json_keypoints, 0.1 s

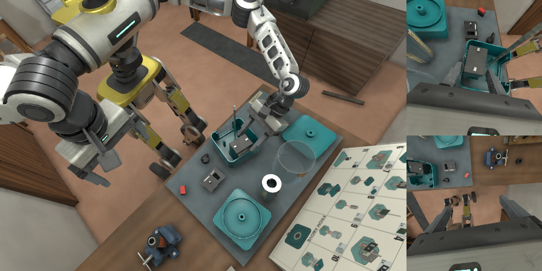R 374 -279 325, 0 0 -100, 0 -100 0, 110. L 514 -8 88, -27 -62 -74, -92 40 0, 56. Base. Camera 648 -292 707, -37 32 -87, 81 57 -14
{"right": {"points": [373.5, -278.5, 445.3, 373.6, -213.5, 325.3, 373.5, -343.5, 325.3]}, "left": {"points": [546.8, 65.8, 177.0, 479.4, 7.1, 88.4, 548.6, -23.3, 88.2]}, "base": [0.0, 0.0, 0.000]}

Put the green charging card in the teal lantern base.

{"right": {"points": [373.7, -278.5, 445.5, 373.8, -213.5, 325.5, 373.7, -343.5, 325.5]}, "left": {"points": [547.2, 68.9, 181.0, 479.9, 10.2, 92.4, 549.1, -20.2, 92.1]}, "base": [-0.2, 0.0, 0.000]}
